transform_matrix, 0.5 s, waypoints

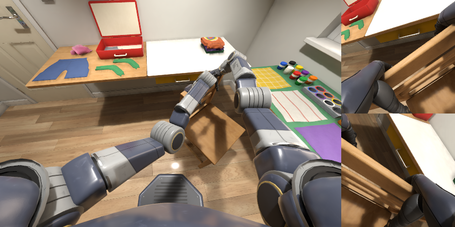R 723 -275 794, -10 -12 -99, 77 61 -15, 96, tips 15 -12 123, 21 105 125, 4 106 125, -12 107 121, -29 104 102. L 612 -146 789, -2 -21 -98, -80 -58 14, 96, tips 15 12 123, 21 -104 125, 4 -106 126, -12 -107 121, -28 -104 102. Base. Head 0 54. Camera 108 -1 1328, 58 0 -82, 0 -100 0
right matrix: -0.624 0.775 -0.102 0.723 0.781 0.613 -0.118 -0.275 -0.028 -0.153 -0.988 0.794; gripper: 0.096; thumb: 0.015 -0.012 0.123; index: 0.021 0.105 0.125; middle: 0.004 0.106 0.125; ring: -0.012 0.107 0.121; little: -0.029 0.104 0.102
left matrix: 0.597 -0.802 -0.018 0.612 -0.786 -0.580 -0.214 -0.146 0.161 0.142 -0.977 0.789; gripper: 0.096; thumb: 0.015 0.012 0.123; index: 0.021 -0.104 0.125; middle: 0.004 -0.106 0.126; ring: -0.012 -0.107 0.121; little: -0.028 -0.104 0.102
base: 0.000 0.000 0.000
head: 0.001 0.950

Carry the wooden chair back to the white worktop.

right matrix: -0.608 0.786 -0.113 0.719 0.794 0.601 -0.090 -0.283 -0.003 -0.145 -0.989 0.786; thumb: 0.015 -0.013 0.124; index: 0.021 0.106 0.124; ring: -0.012 0.107 0.122; little: -0.028 0.104 0.102
left matrix: 0.603 -0.798 -0.005 0.612 -0.778 -0.586 -0.227 -0.148 0.178 0.140 -0.974 0.791; index: 0.021 -0.105 0.124; middle: 0.004 -0.105 0.125; ring: -0.012 -0.107 0.122
base: 0.001 0.000 0.000
head: 0.003 0.950
